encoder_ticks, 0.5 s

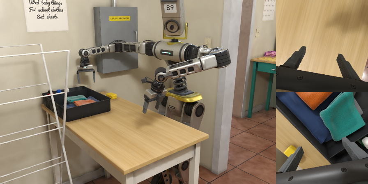R joints 90 75 -95 75 94 -85 -63, 432 -513 168, -1 5 -100, 89 -45 -3, 100. L joints 104 61 -118 108 107 -59 -48, 421 218 156, 2 -35 -94, -100 -6 0, 80. Torso joints 469. Base. Camera 1257 1225 631, -57 -77 -28, -80 60 -1
3075,2900,962,2903,3121,1076,1330,100,3232,2738,711,3278,3271,1378,1505,80,469,0,0,2048

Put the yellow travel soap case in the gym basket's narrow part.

3054,3066,972,3102,3108,1145,1559,100,3233,2738,710,3278,3270,1378,1506,80,469,0,0,2048
